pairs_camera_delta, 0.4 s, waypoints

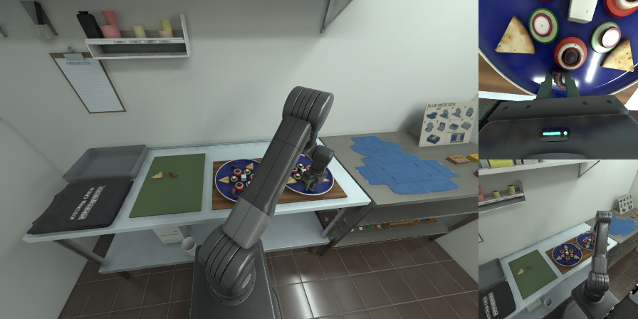R 375 148 858, 0 74 67, 95 -20 23, 25. Base. Head -7 42. Camera 718, 0 -74 -67

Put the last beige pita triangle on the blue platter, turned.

position x=-2 y=-16 z=-13 grip=+8 | base forward=+0 left=+0 turn_left=+0.0 | head pan=+0.1 tilt=+0.0
